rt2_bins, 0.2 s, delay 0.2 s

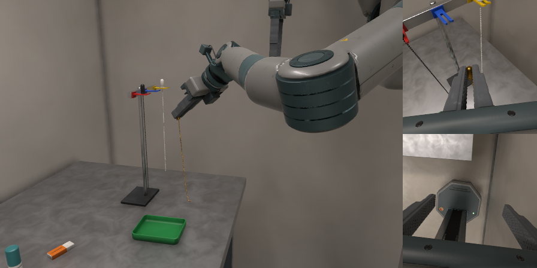R 435 -78 480, 0 0 -100, 0 -100 0, 128. L 684 207 307, 72 -31 -62, -39 -92 1, 11. Camera 324 1029 491, 32 -91 -27, -94 -33 0

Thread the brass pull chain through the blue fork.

0 128 128 128 128 128 128 0 134 128 147 117 109 118 239
